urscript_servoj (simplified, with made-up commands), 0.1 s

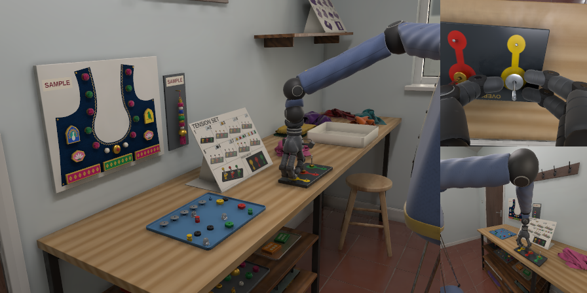R joints 100 56 -123 99 -65 1 41, 727 -462 27, 0 0 -100, -3 100 0, 29, tips 0 -27 159, 15 25 160, -15 25 160. Torso joints 726. Camera 3 915 581, 61 -75 -26, -78 -62 -4
servoj([1.7467, 0.9757, -2.1489, 1.7354, -1.1324, 0.0256, 0.7081])
rq_move(206)
set_thumb([0.000, -0.027, 0.159])
set_index([0.015, 0.025, 0.160])
set_middle([-0.015, 0.025, 0.160])
set_torso([0.726])

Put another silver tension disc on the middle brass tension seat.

servoj([1.7563, 0.9792, -2.1445, 1.7405, -1.1439, 0.0300, 0.7093])
